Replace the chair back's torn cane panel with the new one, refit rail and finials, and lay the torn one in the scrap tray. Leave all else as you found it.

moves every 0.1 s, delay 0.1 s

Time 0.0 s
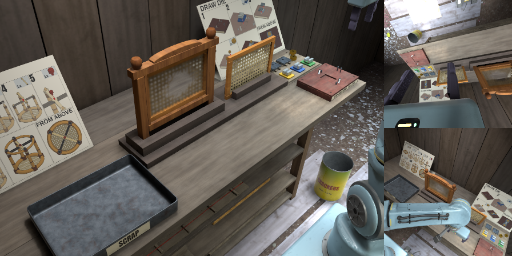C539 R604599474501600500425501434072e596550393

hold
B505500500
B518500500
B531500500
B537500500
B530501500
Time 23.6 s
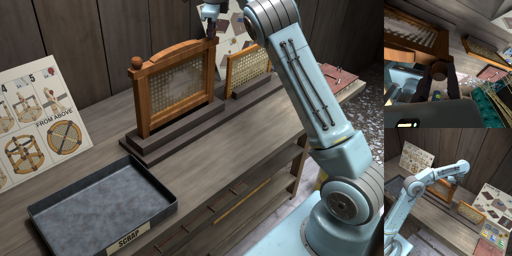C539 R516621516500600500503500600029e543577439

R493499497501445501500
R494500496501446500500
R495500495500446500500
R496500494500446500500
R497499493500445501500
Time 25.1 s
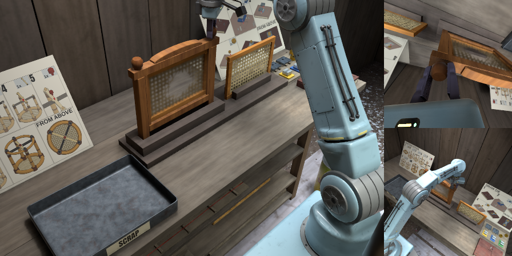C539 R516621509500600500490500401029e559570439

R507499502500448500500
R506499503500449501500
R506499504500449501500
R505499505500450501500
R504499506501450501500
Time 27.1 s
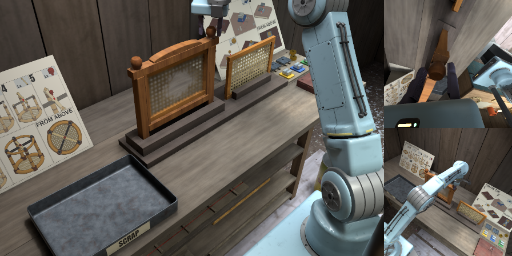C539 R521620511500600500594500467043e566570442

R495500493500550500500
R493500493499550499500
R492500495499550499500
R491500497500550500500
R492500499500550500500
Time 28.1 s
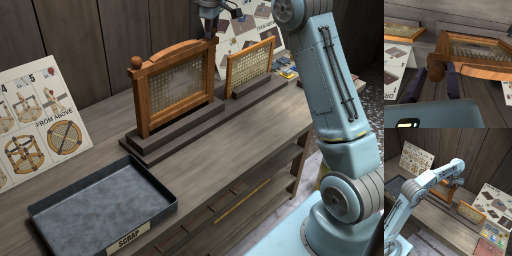C539 R513620508500600500436500423043e554571438

R495500508500554499500
R497500509500555500500
R499500509499557500500
R501500510499558500500
R503501510499558499500
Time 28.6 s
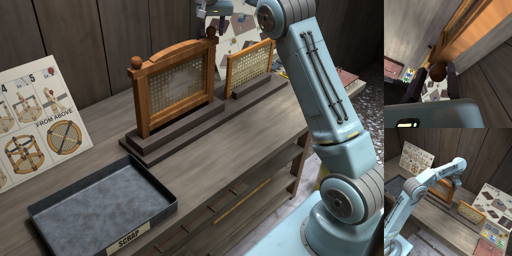C539 R511620513500600500401500516043e547576440

R504500509500557499500
R506501508500557500500
R508500505500557500500
R510500504499556500500
R509500502499555500500
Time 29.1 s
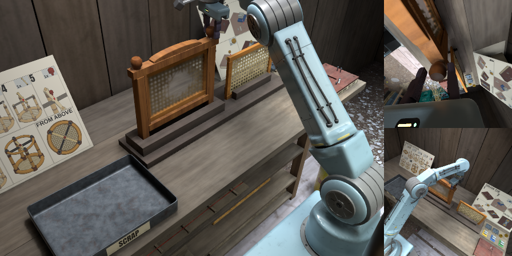C539 R515620517500600500468500595043e543579441

R510500500499555500500
R509500498500555500500
R508500497500554499500
R507500495499554499500
R507500493499557500500
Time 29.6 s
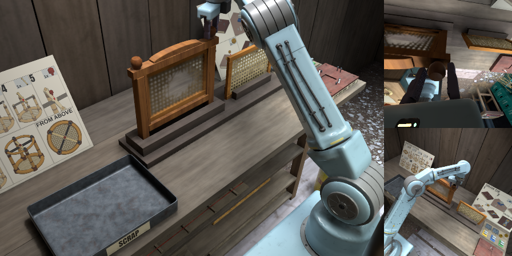C539 R519620516500600500566500575043e539578437

R505500491500557500500
R503500490500557500500
R500501491500552500500
R497501495500537499500
R495500497499522499460e488508498
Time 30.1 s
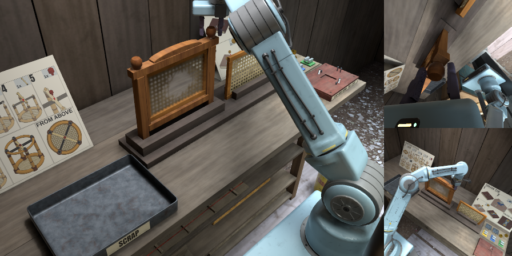C539 R521620511500600500599500485043e531579431

R496500500500510500460e493506500
R499500500500502500460e498502500
R501500500500500500466
hold
hold
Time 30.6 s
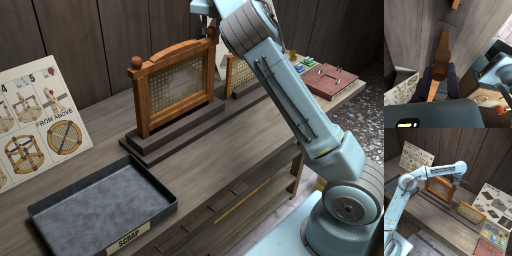C539 R520620511500600500596500471029e529581431

R501500501500494500500
R501500503500482500500
R500500504500469500500
R500500506501455500500
R499499507501446500500
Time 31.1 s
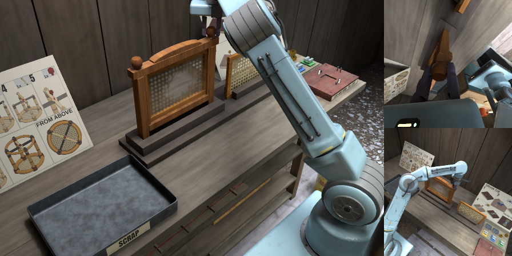C539 R520620512500600500600500505029e533579433

R497499506500443501500
R496499505500443501500
R495499504501443501500
R494499503500445501500
R493499502500445500500
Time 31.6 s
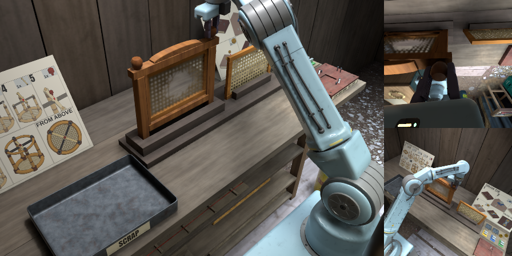C539 R518620515500600500543500590029e541577437

R493499500500445500500
R493499498500446501500
R493499497500445501500
R494499496500445501500
R495499495500445500500
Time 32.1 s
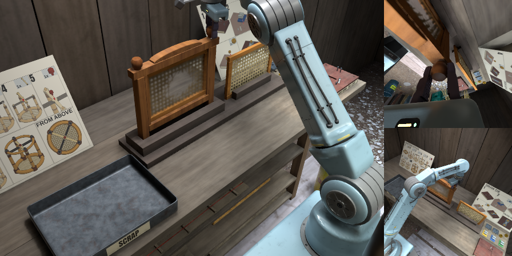C539 R514620515500600500444500583029e545576440

R496499494500446500500
R497500494500446501500
R499499493500445501500
R500499493501445501500
R501499493501446501500
